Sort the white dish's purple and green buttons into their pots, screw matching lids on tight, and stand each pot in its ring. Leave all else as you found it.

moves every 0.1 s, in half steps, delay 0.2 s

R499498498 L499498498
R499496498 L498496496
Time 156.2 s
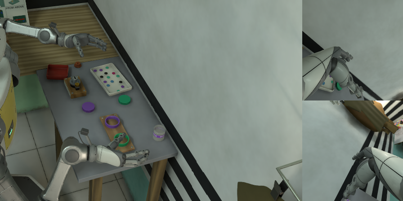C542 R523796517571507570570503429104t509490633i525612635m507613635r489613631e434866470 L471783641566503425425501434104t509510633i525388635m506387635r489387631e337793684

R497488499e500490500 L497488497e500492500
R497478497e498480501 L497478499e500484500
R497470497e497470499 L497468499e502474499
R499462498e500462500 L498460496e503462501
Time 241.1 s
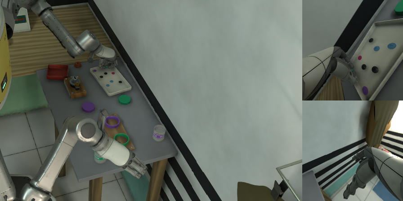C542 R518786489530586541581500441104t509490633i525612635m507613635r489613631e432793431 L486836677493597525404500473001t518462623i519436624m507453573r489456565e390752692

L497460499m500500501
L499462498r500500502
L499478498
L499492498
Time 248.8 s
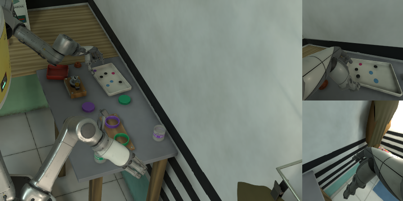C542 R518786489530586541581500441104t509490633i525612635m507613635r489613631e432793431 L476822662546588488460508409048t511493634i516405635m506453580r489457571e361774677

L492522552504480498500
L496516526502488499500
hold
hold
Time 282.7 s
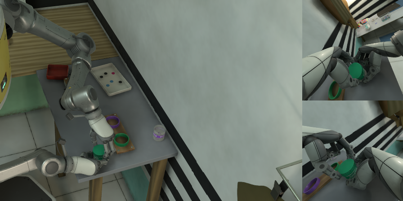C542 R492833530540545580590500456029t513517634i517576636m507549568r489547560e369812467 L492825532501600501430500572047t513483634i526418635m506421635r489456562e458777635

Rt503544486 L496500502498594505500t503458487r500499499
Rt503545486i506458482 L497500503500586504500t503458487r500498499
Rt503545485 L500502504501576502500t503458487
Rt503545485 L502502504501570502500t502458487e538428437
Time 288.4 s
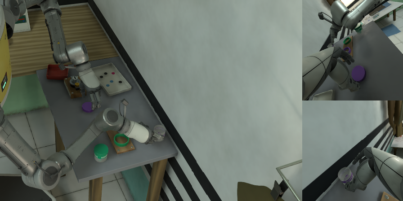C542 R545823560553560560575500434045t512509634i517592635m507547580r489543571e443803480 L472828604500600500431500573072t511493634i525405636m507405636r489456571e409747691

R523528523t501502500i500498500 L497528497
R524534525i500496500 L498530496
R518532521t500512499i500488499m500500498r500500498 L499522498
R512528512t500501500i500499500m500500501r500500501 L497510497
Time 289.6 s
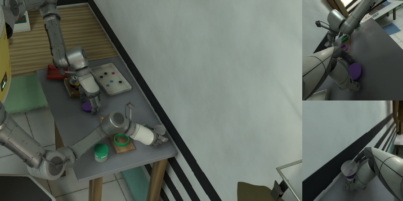C542 R551833567553560560575500434040t512512634i516590635m506547580r489543571e446801489 L471835604500600500431500573072t511493634i525405636m507405636r489456571e408752689

R498500496i500499500 Lt500499500i500499500m500501500
Rt501503500i500496500 Lt501496500i500503500m500504500
Rt501504500i500495500 Lt501495500m500505500
Ri500495500 Lt501495500m500505500
Ri500495500 Lt501495500i500504500m500505500
Rt500501500i500495500 Lt501496500m500505500
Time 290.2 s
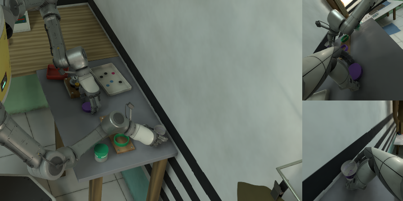C542 R551833567553560560575500434036t513514634i516586635m506547580r489543571e447801489 L471835604500600500431500573066t512490634i525407636m507408636r489456571e408752689

Rt500502500i499495500 Lt501496500i500504500m500505500
Ri500495500 Lt501496501i500504500m500505500
Rt500501500i500498500 Li500504500m500506500
Rt500508500i501492499m500500498r500500498 Lt500501500i500505500m500501500
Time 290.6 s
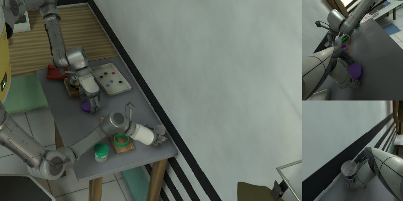C542 R551833567553560560575500434032t513516634i516581635m507547580r489543571e447801489 L471835604500600500431500573056t513485634i525411636m507414636r489456571e408752689

Rt501515498i502486497m500500496r500500497 Li500505499
Rt501517497i502484496r500500497 Li500506499m500499499
Rt501519497i502482496m500500497r500500497 Lt500494500i500502500m500504499
Rt501518497m500500497r500500497 Lt501486499i500503500m500507499r500500497
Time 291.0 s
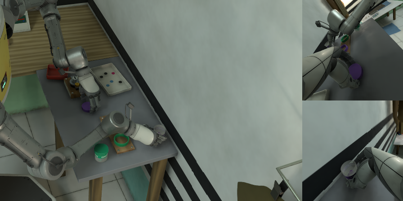C542 R551833567553560560575500434030t513517634i517579635m507547578r489543570e447801489 L471835604500600500431500573054t513486634i526416636m507416636r489456571e408752689

Rt501518497m500500497r500500497 Lt502479497i499506499m500510498
Rt501518497m500500497r500500497 L499494498t501481497i499508499r500500497
Rt501518497m500500497r500501497 L499486498t501481497i499510499m500510498r500500497
Rt501518497m500500497r500501497 L499470498t501482497r500500497
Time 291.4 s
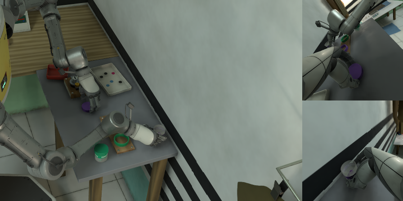C542 R551833567553560560575500434029t513518634i517578635m507547574r489543566e447801489 L471835604500600500431500573051t513484634i526416636m507418635r489456569e408752689

Rt501518497m500500497r500501497 L499458498t501482497r500500497
Rt501518497m500501497r500501498 L499464498t501482497m500510497r500499497
Rt501518497 Lt501482497r500499497
Rt501518497m500501498r500502499 Lt501482497r500499497
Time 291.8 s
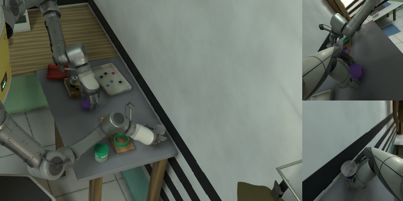C542 R551833567553560560575500434029t513518634i517579635m507547570r489544562e446801489 L471829604500600500431500573050t513483634i526417636m507418636r489456565e409748691

Rt501518497 Lt501482497r500499497
Rt501517498i501484497 Lt501482498m500509498
R498488496t501514498i501487498 Lt501485498i499508499m500507498r500499499
R498470496t501512498i501489498e509496492 Lt501487499i499506499m500506499
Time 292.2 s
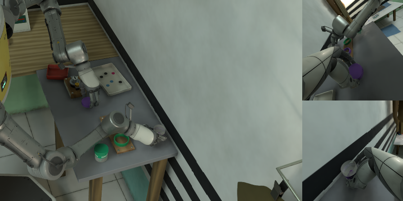C542 R551833567553560560575500434030t513518634i517579635m507548568r489546561e446801489 L471827604500600500431500573050t513484634i526417636m507419635r489455562e409747691

R488444499500496500500t501511498i501489498e509496481 Lt501489499
R470426500500490500500t501510499i501490498e501500473 Lt501489499i499505499m500505499
R445432504500490500500t500509499i500491498e487508475 L497492497500494500500t501490499
R425452509500492500500t500509500e474516481 L497488497500486500500t501490499
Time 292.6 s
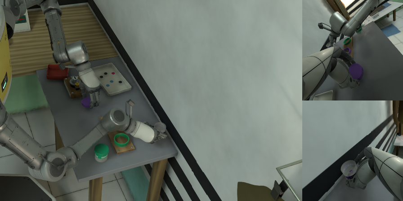C542 R551827567552560561576500435030t513518634i517579635m507548567r489547560e447801487 L472828604500600500431500573051t513485634i526417636m507418635r489454561e409747691

R412476512502494499500t501509499i501492499e460522485 L497486499500482500500t501491499
R410496513502494499500t500509499m500500501e453524488 L499482498500482500500t501491499i499504500
R409508511500494500500t500509499i501493499e449524489 L498482496502482499500t501491499m500504499
R407514512500492500500t500508499e447524488 L499480494502482499500t501491499
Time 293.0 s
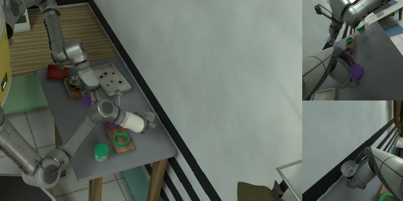C542 R536816569548560564580500440031t513517634i516579635m507548567r489547560e442804482 L471825604500600500425500567051t513485634i526417635m507418635r489454561e407748691

R407514512500492500500t500508499r500500501e447522488 L506478493500482500500t501491499
R407512512500494500500t500508499e448520490 L512478493500482500500t501491499r500500501
R407508512500494500500t500508499m500500501e448518492 L517480488500484500500t501491499
R407506512500492500500t500508499r500499500e450516491 L520482485502484499500t501491499
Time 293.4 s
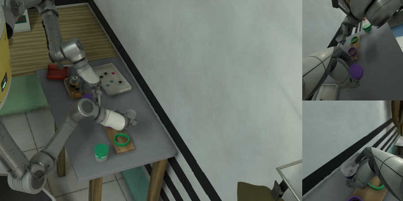C542 R516818572545560566583500444031t513517634i516579635m507548568r489547561e430809479 L472821603500600500417500556051t513485634i525417636m507418635r489454561e406750690

R409504511500492500500e450514491 L518482481502482499500
R409502511500494500500t500508499e449512494 L518484477500482500500
R409506511502494499500t500508499e449510494 L519486474500482500500
R412514512503492501500t500508499e452508490 L519488474502482499500
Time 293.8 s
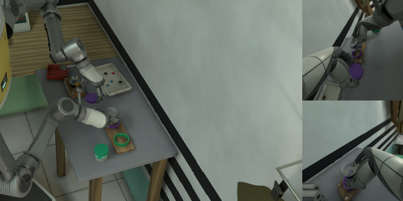C542 R496820575542560568585500448031t513517634i516579635m507548569r489546561e418813477 L476817601500600500410500544051t513485634i525417636m507418635r489454561e410755688

R428528510501492502500t500508499e462506488 L520490471501482497500
R450542506500494500500t500508499e474502485 L519490468499482498500
R473548503500494500500t500508499 L514492468500482500500
R491542500500492500500t500508499 L507492466502482499500
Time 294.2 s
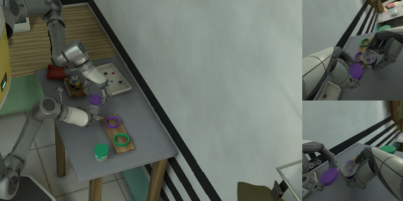C542 R477823578539560570588500452031t513517634i516579635m507548569r489546561e408815475 L481815595500600500405500531051t513485634i525417636m507418635r489454561e416763682

R498528496t500508499 L501494467502482499500
R498512496t500508499 L499494468500484500500
R497506499507500497500t500508499 L497494469500484500500
R497506499516500493500t500508499 L493494470500482500500
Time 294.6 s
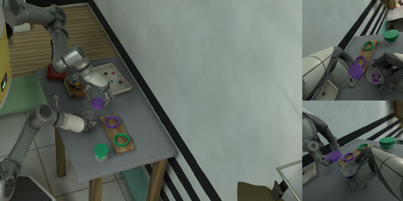C542 R474832578536560572589500455031t513517634i516579635m507548569r489546561e406815472 L483814588500600500402500518051t513485634i525417636m507418635r489454561e423772674

R498506495522500490500t500508499 L491494474502482499500
R499506494523500488500t500508499e500498476 L491496474502482499500
R498504496516498491500t500508499 L488496477500482500500
Rt500508499 L484498483501482502500
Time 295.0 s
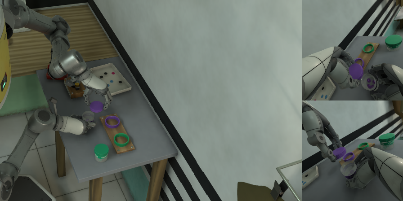C542 R474833578538551577589500455030t513517634i516579635m507548569r489546561e404815470 L482813583500600500400500504051t513485634i525417636m507418635r489454561e427780665

R499500498502500499500t500508499 L473502492500482500500e500522476
Rt499507499 L457504501502484499500e484520488
Rt499508499 L463502505502488499500e482516493
Rt499508499 L483502501
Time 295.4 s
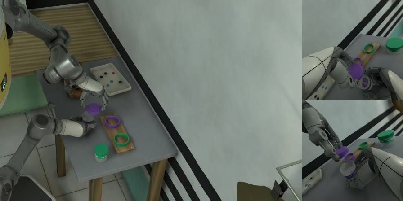C542 R474833578540543581590500456030t513517634i516579635m507548569r489546561e405815467 L479813579500600499400500490051t513485634i525417636m507418635r489454561e428786658

Rt499508499
Rt499508499
Rt499509499i501492499r500500501 Lm500505498
Rt500517497i502484497m500499501 L499510498t502482498i499509498m500509497r500500501
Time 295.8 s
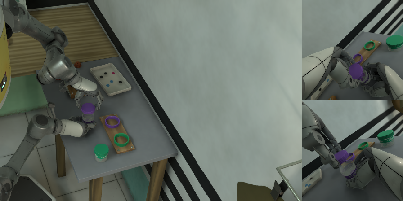C542 R474833578540543581590500456031t513517634i516579635m507548569r489546561e405815467 L474813580501600500401501485051t513485634i525417636m507418635r489454561e425788657

Rt501527494i503474493 L498524496t503472495i499514497m499514496
Rt501530493i503471492m501500500 L498530496t503469494i499515497m499515496r499500500
Rt501530493m500501499r500501499 L499526498t503469493r500500499
Rt501530493m500501498 L499516498t503469493m500514496
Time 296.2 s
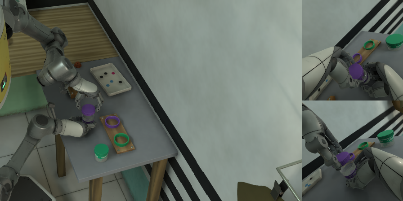C542 R474833578540543581590500456029t513518634i517579635m507548570r489546562e405815467 L474816580500600500401500485050t513484634i526418635m507419635r489454562e424789657

Rt501530493 Lt503469493r500499499
Rt501530493r500500499 L497500499t503469493
Rt501530493 Lt503469493
Rt501530493 Lt503470493i498515497r500500499
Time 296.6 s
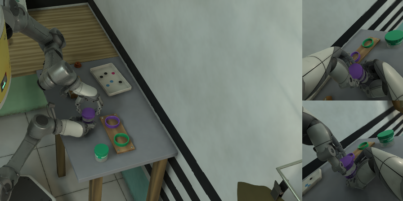C542 R474833578540543581590500456029t513518634i516578635m507549568r489547561e405815467 L474820579500600500401500485049t513484634i526418635m506420635r489454561e423790657

Rt501530493 L499500498t503470493
Rt501530493 L499504498t503470493
Rt501530493 L499510498t503470493
Rt501530493 L497512499t503470493
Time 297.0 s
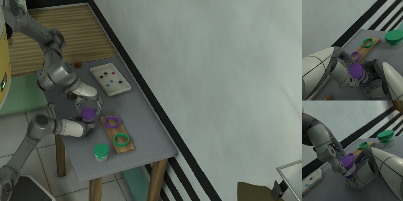C542 R474833578540543581590500456029t513518634i516578635m507549568r489547560e405815467 L474821579500600500401500485049t513484634i526418635m506420635r489453560e422790657

Rt500530493 L497512499t503470493
Rt500530493 L497510499t503470493
Rt500530493 L499506498500518500500t502470493
Rt500530493 L499502498500542500500t502470493e507452551
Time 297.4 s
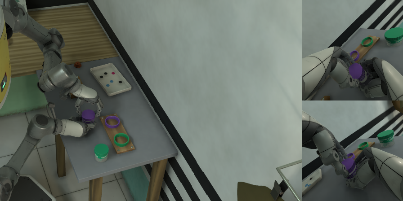C542 R474833578540543581590500456029t513518634i516578635m507549568r489547560e405815467 L474823579500600500401500485049t513484634i526418635m506420635r489453560e421790657

Rt500530493 L497502499500570500500t502470494
Rt500530493 L498504501501594502500t502470494
Rt500530493 L498504501499604503500t502470493e525374583
Rt500530493 L498504501498606501500t502470493
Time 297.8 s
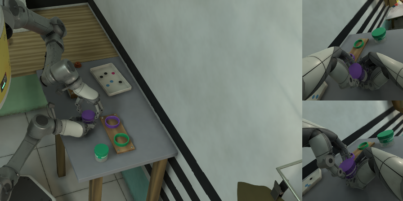C542 R474833578540543581590500456029t513518634i516578635m507549568r489547560e405815467 L474824579500600501403500524049t513483634i526418635m506420635r489453560e422781667

Rt500530493 L496504500498608501500t502470493
Rt500530493 L496504500499608503500t502470493
Rt500530493 L498504501499598503500t502470494
Rt500530493 L499502503499586503500t502470494e609364461
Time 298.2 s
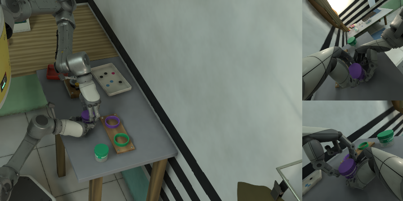C542 R474833578540543581590500456029t513518634i516578635m507549568r489547560e405815467 L474824579501600501450500587049t513483634i526417635m506419635r489453560e431754680

Rt500530493 L498502501500580504500t502470493e620364430
Rt500530493 L499504503502570504500t502470493m501515495e610380417
Rt499530493 L502504504503562501500t502470493e570440436
Rt499530493 L499502503503562501500t502471493e533502466
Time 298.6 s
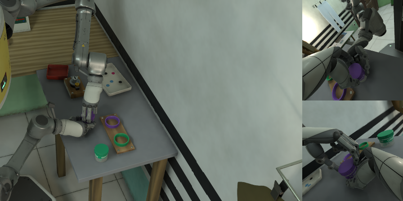C542 R474833578540543581590500456029t513518634i516578635m507549568r489547560e405815467 L474824579500600499512501599048t513483634i526417635m506419635r489453560e454725673

Rt499530493 L496502502503574501500t502472494i498517497
Rt499530493 L496504502503590501500t502472494
Rt499531492 L498502501503602501500t502472494
Rt499530493 L497502499503608501500t502472494e554522419
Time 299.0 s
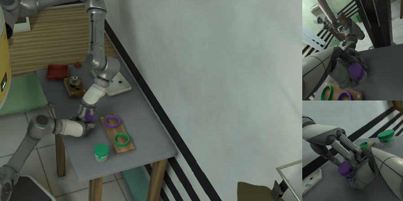C542 R474833579540543581590500456029t513518634i516578635m507549568r489547560e405815468 L474824579501600499560500580049t513482634i526417635m507418635r489453560e464720663

Rt499530493 L498502501503610501500t502472494
Rt499530493 L500502500503608501500t502471494e550506410
Rt499531492 L500502500503584501500t502471494
Rt499531492 L500502500504542498500t502471494
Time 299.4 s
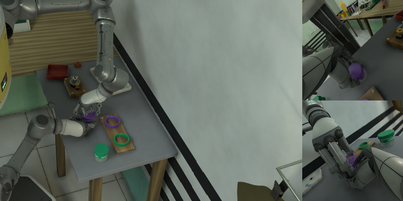C542 R474833579540543581590500456029t513518634i516578635m507549568r489547560e405814468 L474824579500600499599500513049t513483634i526417635m507419635r489453560e474725648

Rt499531492 Lt502471494
Rt499530492i505472491 Lt502471493
Rt499530492 L501502502500500500500t502471493
Rt498530492 L501502502t502471494
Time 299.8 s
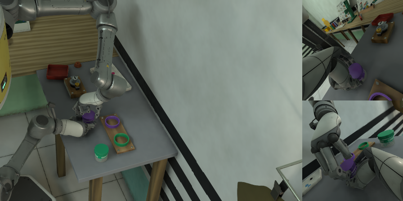C542 R474833579540543581590500456029t513518634i516578635m507549568r489547560e405815468 L474824579500600500599500485049t513483634i526417635m507419635r489453560e479725639

Rt498529493 Lt502471494
Rt498529493 Lt501485498i499508499m500508498
Rt499529493 Lt500500499i500500501m500501500
Rt499529493 Lt500501500i500499500m500499500
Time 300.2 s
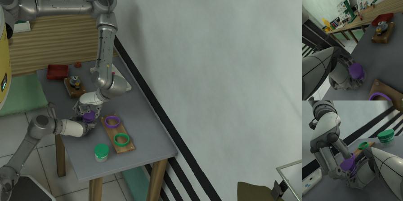C542 R474833579540543581590501456029t513519634i518578636m507549568r489547560e405815468 L474824579500600500599500485049t513483634i526417635m507419635r489453560e479725639

Rt499529493
Rt499529493 Lt500500501i500500499m501500500
Rt499529493 Lt500501500i500499500m500499500
Rt499530492 Lt499505500i500496500m500495500r500500501
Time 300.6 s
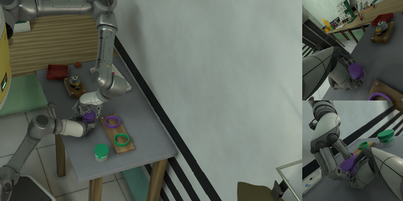C542 R474833579540543581590501456029t513518634i519578636m507549568r489547560e405815468 L474824579500600500599500486053t513485634i526415635m507416635r489453560e479725639

Rt499530492 Li499493500m500493500r500502505
Rt499529493 Lt500503500i499495500m500493500
Rt499529493 Li499499500m500497500r500501506
Rt500530493 L497498499500488500500r500501506
